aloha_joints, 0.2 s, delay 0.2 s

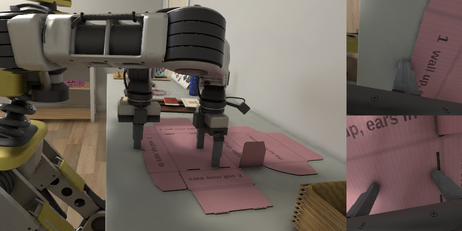R joints 96 29 -110 97 -87 72 -118, 450 -106 795, 2 0 -100, 8 -100 0, 100. L joints 80 7 -95 115 -101 88 23, 263 -40 792, -1 0 -100, 100 7 -1, 0. Torso joints 310. Base. Camera 215 -724 1098, 20 93 -30, 98 -18 8
[1.398, 0.119, -1.658, 2.013, -1.756, 1.543, 0.403, 0.00, 1.684, 0.507, -1.922, 1.689, -1.518, 1.258, -2.062, 0.91, 0.310, 0.000, 0.000, 0.000]

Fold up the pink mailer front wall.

[1.471, 0.087, -1.694, 2.119, -1.910, 1.596, 0.548, 0.00, 1.661, 0.503, -1.938, 1.685, -1.528, 1.244, -2.084, 0.91, 0.309, 0.000, 0.000, 0.000]
